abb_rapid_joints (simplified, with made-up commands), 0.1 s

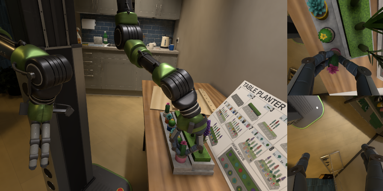R joints -2 -41 117 1 -107 34, 137 -267 119, 7 -35 -93, 89 -40 22, 126, tips 0 -75 146, 12 74 147, -12 74 147. L joints -32 10 69 -28 -52 -130, 498 -3 75, -7 -1 -100, 99 10 -7, 10, tips 0 14 145, 12 -12 147, -12 -14 146. Torso joints 828. Base. Camera 542 -451 453, -38 83 -40, 89 44 6
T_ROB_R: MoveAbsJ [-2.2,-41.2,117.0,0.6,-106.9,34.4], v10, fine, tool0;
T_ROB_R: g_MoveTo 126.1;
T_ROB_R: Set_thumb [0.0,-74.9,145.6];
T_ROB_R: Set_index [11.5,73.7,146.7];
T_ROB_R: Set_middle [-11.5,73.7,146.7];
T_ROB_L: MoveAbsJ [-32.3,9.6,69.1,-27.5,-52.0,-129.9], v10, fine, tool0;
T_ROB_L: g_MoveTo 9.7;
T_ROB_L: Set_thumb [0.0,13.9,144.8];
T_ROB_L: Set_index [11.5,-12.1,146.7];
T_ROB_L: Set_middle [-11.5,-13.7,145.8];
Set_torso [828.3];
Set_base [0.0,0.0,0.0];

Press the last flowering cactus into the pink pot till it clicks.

T_ROB_R: MoveAbsJ [-2.1,-41.1,116.9,0.6,-107.0,34.4], v10, fine, tool0;
T_ROB_R: Set_index [11.5,73.6,146.8];
T_ROB_R: Set_middle [-11.5,73.6,146.8];
T_ROB_L: MoveAbsJ [-32.3,10.0,67.2,-28.1,-50.7,-129.0], v80, fine, tool0;
T_ROB_L: g_MoveTo 0.0;
T_ROB_L: Set_thumb [0.0,-1.1,138.8];
T_ROB_L: Set_index [11.5,1.9,140.7];
T_ROB_L: Set_middle [-11.5,0.3,139.8];
Set_base [0.1,-0.1,0.0];
